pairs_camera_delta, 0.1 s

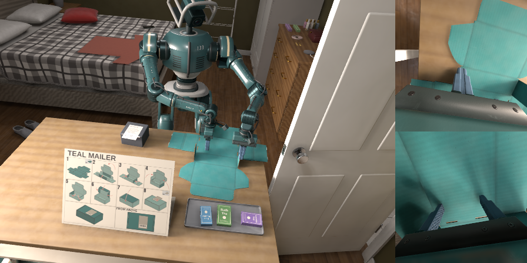R 57 62 1489, -6 79 61, -12 60 -79, 84. L 211 122 1311, -10 89 45, -99 -14 6, 0. Base. Camera 973, 7 -79 -61

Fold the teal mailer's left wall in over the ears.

R: position x=-2 y=+14 z=+11 rotation rx=+0.1 ry=-0.3 rz=+0.0 grip=+1 | L: position x=-1 y=+30 z=+22 rotation rx=-0.6 ry=+0.0 rz=-0.1
